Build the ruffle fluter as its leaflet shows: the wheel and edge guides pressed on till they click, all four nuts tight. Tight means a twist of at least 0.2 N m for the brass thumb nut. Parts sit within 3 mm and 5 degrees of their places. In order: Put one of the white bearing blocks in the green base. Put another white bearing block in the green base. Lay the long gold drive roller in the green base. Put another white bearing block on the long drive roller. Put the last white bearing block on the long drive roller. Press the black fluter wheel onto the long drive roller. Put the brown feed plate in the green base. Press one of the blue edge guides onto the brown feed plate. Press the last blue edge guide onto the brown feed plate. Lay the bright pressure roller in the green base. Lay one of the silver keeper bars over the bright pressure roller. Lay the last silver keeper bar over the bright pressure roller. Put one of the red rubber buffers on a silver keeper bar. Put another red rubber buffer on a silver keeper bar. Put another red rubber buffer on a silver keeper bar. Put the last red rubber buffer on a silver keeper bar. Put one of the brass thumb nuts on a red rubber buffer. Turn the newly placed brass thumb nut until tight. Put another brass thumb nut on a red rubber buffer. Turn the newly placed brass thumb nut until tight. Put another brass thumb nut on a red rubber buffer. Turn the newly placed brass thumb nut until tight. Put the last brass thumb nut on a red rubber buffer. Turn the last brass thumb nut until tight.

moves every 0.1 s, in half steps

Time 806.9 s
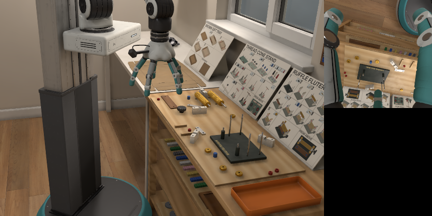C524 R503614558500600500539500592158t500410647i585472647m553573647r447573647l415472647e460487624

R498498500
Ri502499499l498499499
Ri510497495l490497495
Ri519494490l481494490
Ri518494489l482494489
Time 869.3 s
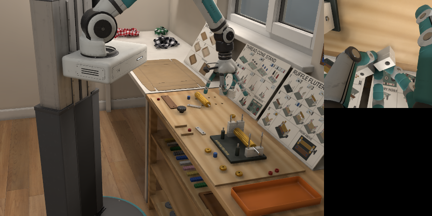C524 R580658656512599494546500589014t500485646i589471645m509513645r492513646l400467640e508520637

R522498373498466500500
R522498373500464500500
R522498373500464500500
R524496373498466498500
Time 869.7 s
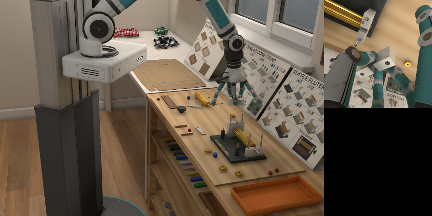C524 R586658628513599498521500598014t500485646i589471645m509513645r491512646l400467640e511518622

R524496373498466498500
R524498373498466498500m495482489r506481489
R524498373498464500500
R522498373500464500500
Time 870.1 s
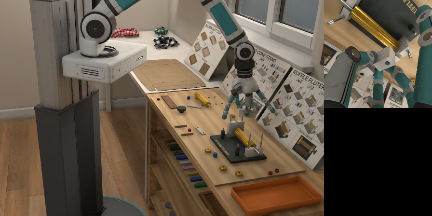C524 R591658601513599501494500600014t500485646i589471645m509512645r491512646l400467640e513520607

R520498379500468498500
R518498394498472498500
R514500418498476500500
R509508447500484500500
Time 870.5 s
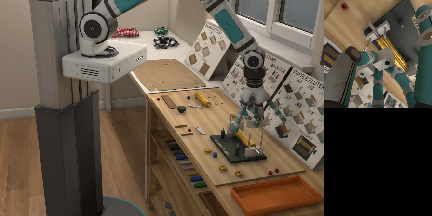C524 R595658580513599504475500597014t500485646i589471645m509512645r492512646l400467640e515525595

R505508471500492498500
R499504488t500523485m496482490r505481489
hold
hold
hold
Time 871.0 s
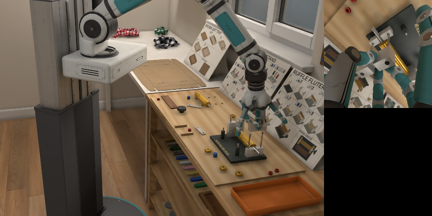C524 R596660578514599504473500596014t500485646i589471645m509512645r492512646l400467640e516527593

hold
hold
R498496500
Rr504481489
R498498500
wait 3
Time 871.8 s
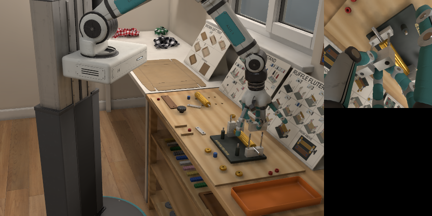C524 R596660578514599504473500596014t500485646i589471645m509512645r491512646l400467640e516527593

R496502500498500500500
R496506498496500500500
R496506498496500498500
R496506498496500498500
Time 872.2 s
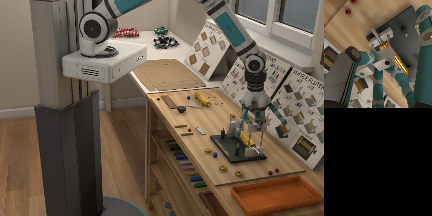C524 R596661578514599502473502596014t500485646i589471645m509512645r491512646l400467640e516527594

R496508500
R496508500m497483490r503481489
R498508498
R498510498
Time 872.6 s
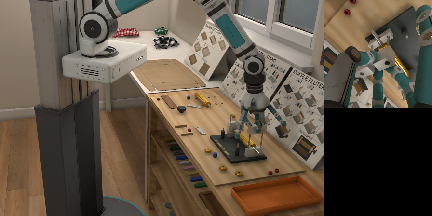C524 R595663578514599500473503596014t500484646i589471645m509512645r491512646l400467640e517528594

R498510498
R498508498
R496508498
R496508498
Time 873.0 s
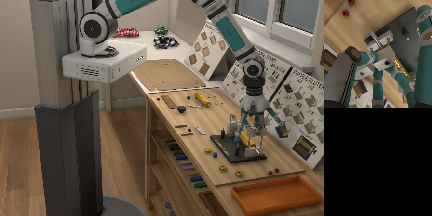C524 R595666578514599500473503596014t500484646i589471645m509512645r491512646l400467640e518530594

R498508500
R498508500
Rt500524484m498483491r502481490
R498502498
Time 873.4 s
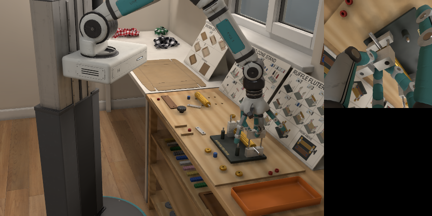C524 R595668578514599500473503596014t500484646i589471645m509512645r491512646l400467640e519531594

hold
hold
hold
R496510500
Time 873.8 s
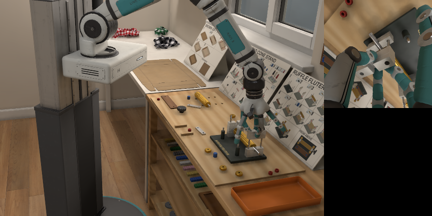C524 R595668578514599500473503596014t500484646i589471645m509512645r491512646l400467640e519531593

R496524500
R498534498
R498534498
R498526498
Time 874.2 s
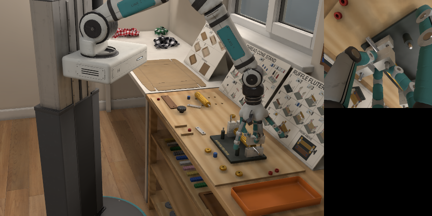C524 R595675578514599501473503596014t500484646i589471645m509512645r491512646l400467640e521536593

R498518500
R498510500
R496506498
R496504498
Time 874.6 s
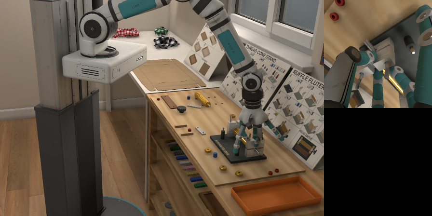C524 R595678578514599500473503596014t500484646i589471645m509512645r491512646l400467640e522538593

R498504498
R498502500t500524483m499483492
hold
hold
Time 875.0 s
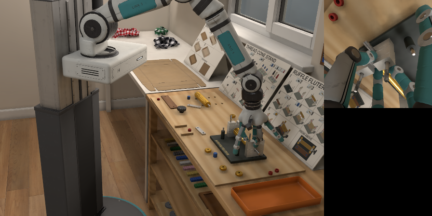C524 R595679578514599500473503596015t500484646i589471645m509512646r491512646l400467640e523538593

Rt500519488m496489494r505488493
Rt500507497m500495498r500495498
Rt500499500m501500500r499500500
R498496498m501500500r499500500
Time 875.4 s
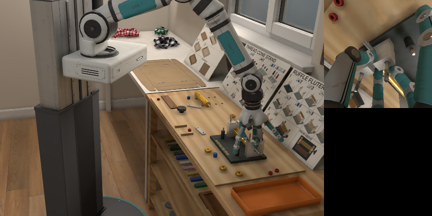C524 R595679578514599501473503596017t500483647i589471645m509513646r491513646l400467640e523538593

R498484498t500500499m501501500r499500500
R498466498t500500499r499500499
R498438498t500498499m502502499r498502499
R498418500t500497500m503503500r497503500
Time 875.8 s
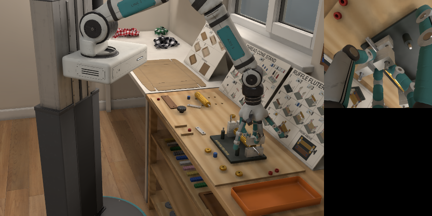C524 R595672578514599500473503596020t500481646i589471645m510515646r490514646l400467640e520533593

R498428500t500498500m502502500
R498454498i508498496l496499497
R498478498t500499500i513496492l493498495
Ri515495491r499501500l493498495
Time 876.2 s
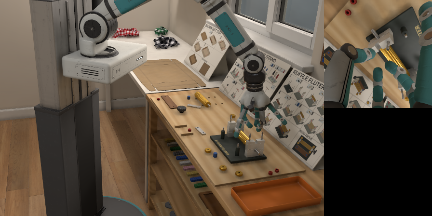C524 R595661578514599500473504596025t500479646i596469642m512517646r488517646l397467638e516527594

Ri513496491m501501501l493498494
Ri511497491l495498495
Rt500497500i502499498m504505500r504495500l496498496
Ri494502505r507491494l505502504
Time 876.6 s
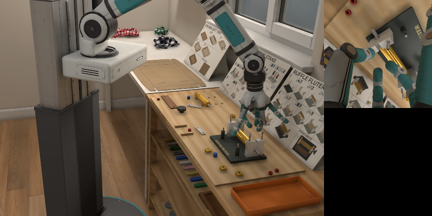C524 R595661578514599500473503596028t500478646i607466635m513518646r488517646l393465635e516527594

Ri493502506m503505499r507490493l504502504
Ri488504508m504506500r507490493l512504508
Ri488504508m504507500r507491492l512504508
Ri487504507m505507501r507491492l513504507
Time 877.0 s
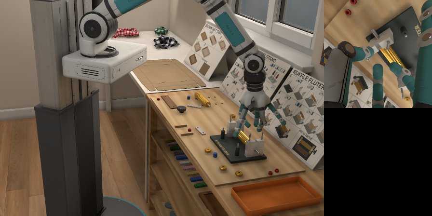C524 R595661578514599500473503596024t500475646i595469643m518525646r497504638l404469643e516527594

Ri487504506m505506501r506492492l513504507
Ri487504506r506492491l513504506
Ri486504505r506492490l514504505
Ri486504504r505493490l514504505
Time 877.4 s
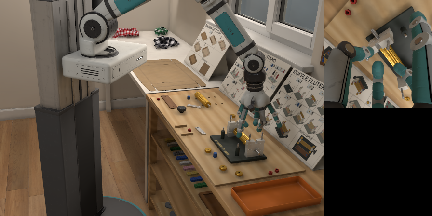C524 R595661578514599500473503596030t500476646i579474651m523531647r504494627l420474651e516527594

Ri486505504r505493490l512504503
Ri486505503r505494490l510503502
Ri486505502r504495490
R496496500i486505502r502496492l506502501
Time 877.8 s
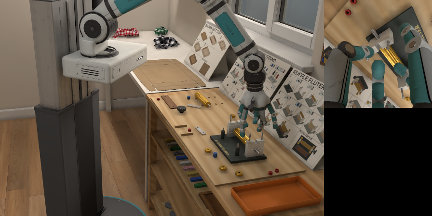C524 R595661578514599500473503596037t500476646i561480655m523531647r510486615l433478654e516527594

R493494507498506500500i486505501r501498494l506502500
R488492519494512503500i486505500l505502500
R476494539490524505500i487504499l505502500
R467498555489536507500i490503499l505502500
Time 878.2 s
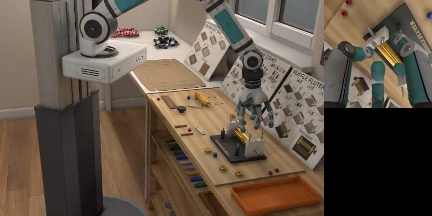C524 R593660582512599495482507598039t500475646i545486655m523531647r511485609l440480654e515524598

R460498568485542512500i492502499l505502500
R455498575485548515500i493502498l504501499
R453500577485552515500l504501499
R451500579488552517500i496501498l504501499
